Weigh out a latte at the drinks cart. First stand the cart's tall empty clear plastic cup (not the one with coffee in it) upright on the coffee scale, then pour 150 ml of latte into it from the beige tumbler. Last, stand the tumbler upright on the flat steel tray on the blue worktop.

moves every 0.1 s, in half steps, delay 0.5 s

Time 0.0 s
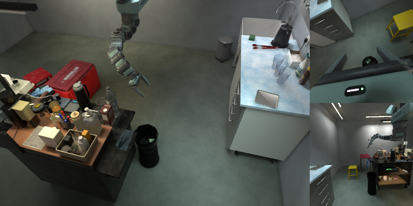C546 R473766537554584493468513406110e418709594

hold
B500496500
B500485500
B500471500
B500459500
B500449500
B500443500
B500442500
B499445500
B499450500
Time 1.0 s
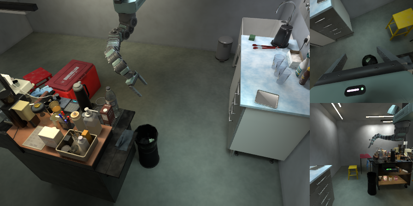C546 R465766539554584493468513406110e411709596

B500459500
B500471500
B500485500
hold
hold
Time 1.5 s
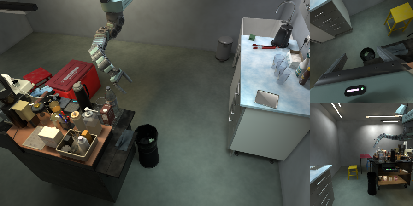C546 R435766548554584493468513406110e382709605

hold
hold
hold
R486504501498500500500
R466508501496500502500
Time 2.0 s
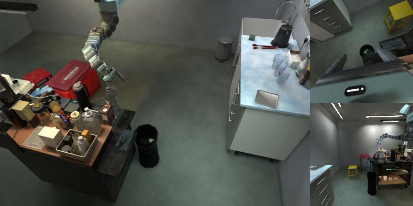C546 R424766551554584493468513406110e369710609

R440510504496500504500
R422506505494502506500
R404506510496504508500
R400504514498504506500e437474532
R398500514498506506500
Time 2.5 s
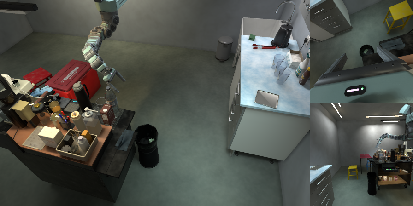C546 R423767551554584492468512406110e369710609

R390500514500510508500
R400506510500512508500
R398516504500514508500
R404530494500516508500
R411544483500518508500
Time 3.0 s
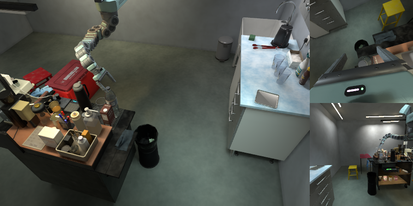C546 R399768553549586487465506407110e355712616

R425554475500518506500
R439556470498516506500
R461548475498512504500
R479532481496508504500e502524494
R490516488
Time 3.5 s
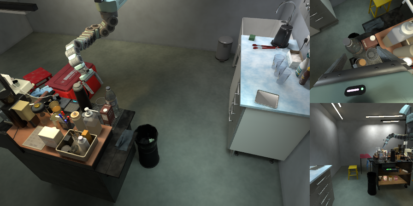C546 R372773554540589481453503412110e341711622

hold
hold
hold
hold
hold
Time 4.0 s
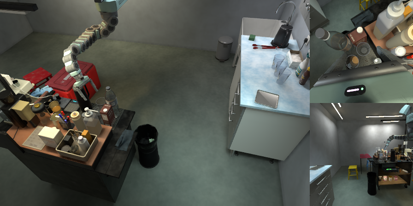C546 R360785548535591476443501418110e337715621

R500504500
R500514500e500514500
R500530500e500530500
R502544500e500544500
R500552500e500552500
R500556500e502552500
R500554500e502550500
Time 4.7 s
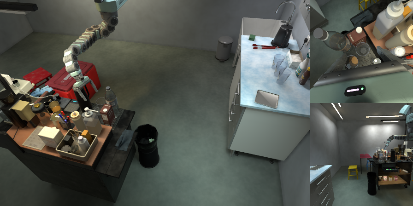C546 R360785548534591476443500418110e338716621

R500546500e502546500
R500542500
Re500532500
hold
hold
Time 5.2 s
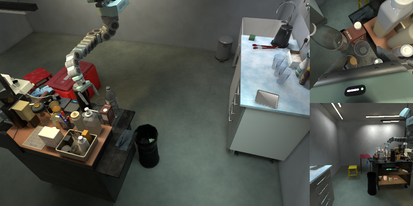C546 R360797548534591476443500418110e338728621

hold
hold
hold
hold
hold
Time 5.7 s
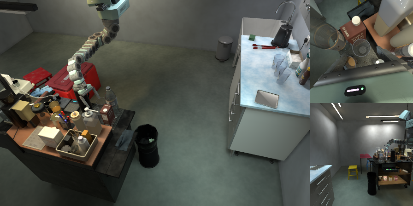C546 R360805548535591476443499418110e338737621

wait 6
R504512496500500500497
R512528494
R520546489500500500496
R521560483
R525566477
R527568481
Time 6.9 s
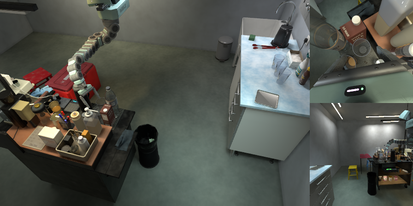C546 R360806548535591476443500418110e338737621

R521566485
R516560487
R508548492
R502536498500502500497
R498528498500502500496
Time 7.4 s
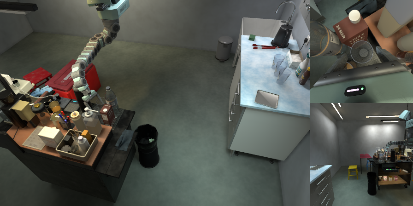C546 R366820544535591476443501417106e343743616

R500522498498500502500
R498512498
R498502498500500500497
hold
R500500500500500500497
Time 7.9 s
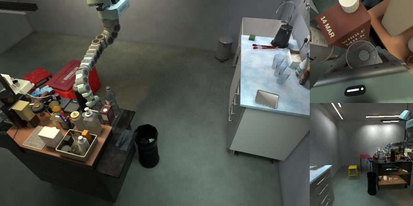C546 R369834542535591477443501418106e347753613

hold
R500500500500500500497
hold
R500500498500500500497
hold
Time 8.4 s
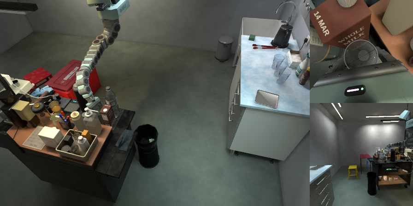C546 R369836542535591476443500418097e348755613

hold
R498484502
R496466502500502500497
R488444498498510500496
R482428497500518500509
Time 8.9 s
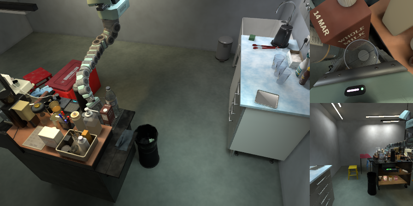C546 R369836542535591476443500418092e348755613

R472426497502526500509
R470426493502532498509e485436519
R468428493500534498500
R468426493500534500500
R468426493500534500500
